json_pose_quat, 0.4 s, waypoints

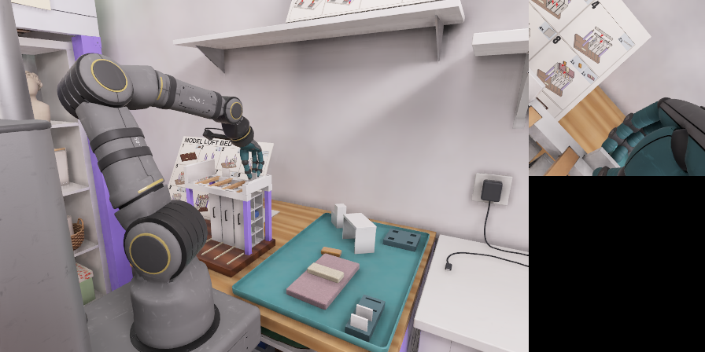R 468 127 211, 3 -2 -100, 100 0 3, 14, tips 13 26 105, 20 52 105, 6 53 105. Base. Camera -244 -393 438, 80 54 -26, 56 -83 -2
{"arm": {"position": [0.468, 0.127, 0.211], "rotation": [0.020, 0.705, 0.709, 0.003], "gripper": 0.014, "thumb": [0.013, 0.026, 0.105], "index": [0.020, 0.052, 0.105], "middle": [0.006, 0.053, 0.105]}, "base": [0.000, 0.000, 0.000]}

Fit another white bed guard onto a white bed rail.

{"arm": {"position": [0.460, 0.109, 0.245], "rotation": [0.020, 0.706, 0.708, 0.004], "index": [0.020, 0.053, 0.105], "middle": [0.006, 0.053, 0.106]}}
